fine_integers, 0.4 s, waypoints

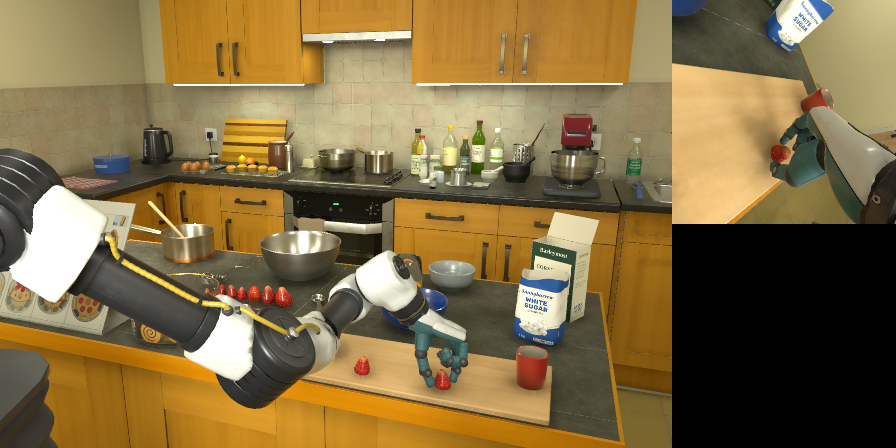R 386 -695 31, -16 -6 -98, 35 -94 0, 16, tips 15 24 124, 16 68 125, 6 43 74, -10 40 66, -21 39 60. Base. Camera -546 -539 557, 97 3 -25, 3 -100 -1
38584,-69491,3123,30496,5433,-2676,1634,1536,2428,12423,1555,6790,12545,608,4333,7422,-1023,4021,6611,-2118,3865,5972,0,0,0

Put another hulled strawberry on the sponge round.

38582,-69493,3125,30494,5433,-2680,0,1538,2871,12423,1553,6230,12474,604,4338,7436,-1029,4019,6591,-2113,3912,5938,1,0,-1
